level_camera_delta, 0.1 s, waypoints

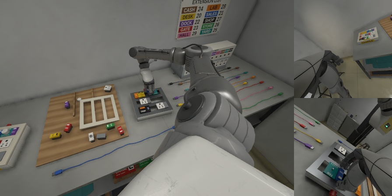R 17 565 619, 0 100 0, 28 0 -96, 44, tips 14 20 134, 26 80 135, 7 80 135, -11 46 60. L -622 331 -312, 0 100 0, 79 0 -61, 104, tips 9 10 133, 25 -112 135, 6 -113 135, -11 -113 131. Base. Head -52 46. Camera 641, 0 72 69, 100 0 0

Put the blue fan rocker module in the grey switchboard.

R502488494501500500506t499495500i500504500m500505501r500500500 L500500499500500500500 B500500500 E501500
